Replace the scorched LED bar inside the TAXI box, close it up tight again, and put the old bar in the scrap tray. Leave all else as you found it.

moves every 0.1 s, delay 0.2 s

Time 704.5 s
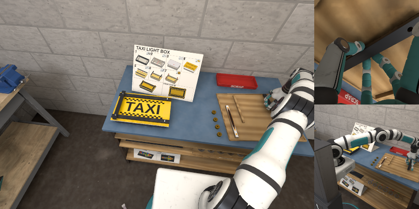C552 R676689391500600500400500503020t500481646i612464630m510514646r490514646l390464631e608598320 E508553

R498487498i494502505m494489494r507488493l506502505
R492478498500500500500i494502505l506502504
R484468498500501500500i494502504m495488494r506487493l506502504
R473458497i495501503l507502504
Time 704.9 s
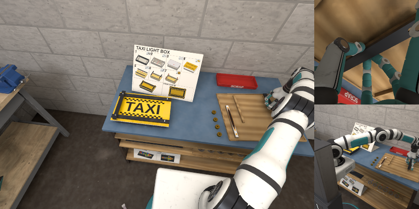C552 R676686391499600500400499502019t500482646i604466637m509514645r491514646l397467637e608594319 E508553

R463455497500501500500i496501502l507502504
R450464496499501500500i495502503l507502504
R440480495499502500500
R434491495i495502503m495488493r505487493l505502503
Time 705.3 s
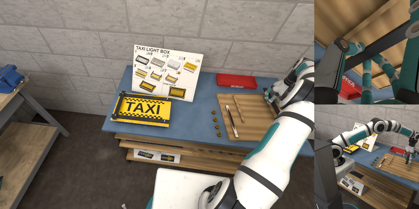C552 R664669390500600501400500504019t500482646i597468641m510514646r491514646l405469642e598572316 E508553

R433496494
R433498494500501501500
R434499494500502501500
R434499494
